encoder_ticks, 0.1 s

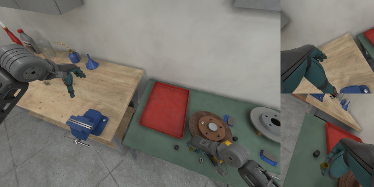R joints -13 57 -10 119 64 -53 -26, 401 -277 76, 1 -1 -100, 65 76 0, 7, tips 16 32 124, 17 62 125, 7 45 62, -10 43 56. L joints 58 58 -36 112 59 -92 37, 557 308 397, 0 0 -100, -100 0 0, 96, tips 15 12 123, 21 -106 124, 4 -106 125, -13 -107 122. Torso joints 441. Base. Camera 234 5 778, 61 4 -79, 7 -100 0
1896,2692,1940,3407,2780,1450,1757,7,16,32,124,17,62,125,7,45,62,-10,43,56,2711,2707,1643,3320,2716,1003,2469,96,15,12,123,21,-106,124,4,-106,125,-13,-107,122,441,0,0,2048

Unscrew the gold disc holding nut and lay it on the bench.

1882,2648,1911,3367,2713,1495,1780,0,18,47,119,19,46,119,7,45,62,-10,43,56,2712,2706,1643,3320,2715,1003,2470,96,15,12,123,21,-106,124,4,-106,125,-13,-107,122,441,0,0,2048
